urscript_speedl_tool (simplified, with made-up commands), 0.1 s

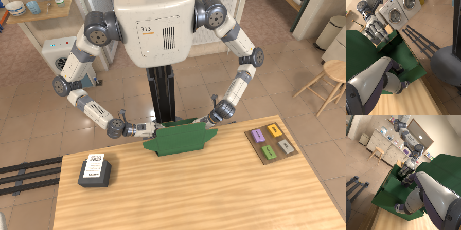R -113 880 489, 43 90 7, 89 -44 14, 59, tips 15 9 124, 24 83 126, 6 83 125, -10 41 66, -21 40 59. L 105 922 521, -1 100 -1, 99 1 16, 5, tips 15 -33 124, 23 -53 125, 6 -54 123, -10 -43 54, -22 -42 50. Base. Camera 1762, -3 82 56, 100 4 0

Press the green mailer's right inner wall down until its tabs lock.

right: speedl(in_tool([0.001, 0.013, 0.006, 0.00, 0.00, 0.00]), a=5)
right: rq_move(97)
right: set_thumb([0.000, 0.000, 0.000])
right: set_index([0.000, 0.000, 0.000])
right: set_middle([0.000, 0.000, 0.000])
right: set_ring([0.000, 0.000, 0.000])
right: set_little([0.000, 0.000, 0.000])
left: speedl(in_tool([0.000, 0.000, 0.000, 0.00, 0.00, 0.00]), a=5)
left: rq_move(255)
left: set_thumb([0.000, 0.000, 0.000])
left: set_index([0.000, 0.000, 0.000])
left: set_middle([0.000, 0.000, 0.000])
left: set_ring([0.000, 0.000, 0.000])
left: set_little([0.000, 0.000, 0.000])
set_base([0.000, 0.000, 0.00])
